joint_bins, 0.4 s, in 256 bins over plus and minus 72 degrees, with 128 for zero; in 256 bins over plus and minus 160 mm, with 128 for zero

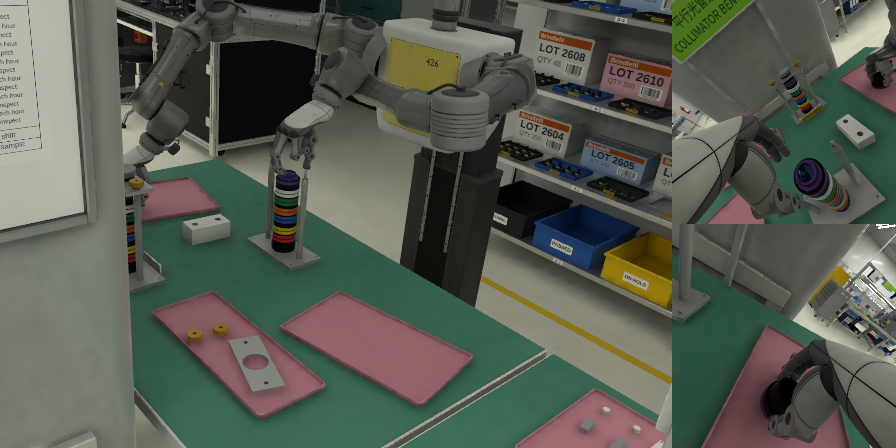R joints 82 66 -108 81 -121 39 -100, 695 -416 29, 0 0 -100, 92 -39 0, 46, tips 13 19 134, 26 80 135, 7 82 135, -11 44 69. L joints 84 39 -78 135 51 -97 108, 517 -16 223, 0 0 -100, -100 8 0, 52, tips 13 -17 134, 26 -85 135, 7 -86 135, -11 -46 66. Torso joints 713. Base. Camera 1483 999 755, -67 -61 -43, -70 71 9

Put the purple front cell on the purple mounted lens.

136 131 126 138 130 132 128 77 128 129 128 128 127 128 127 126 128 128 128 124 122 151 130 132 126 141 114 159 128 129 128 128 126 128 128 126 128 128 129 130 128 128 128 128
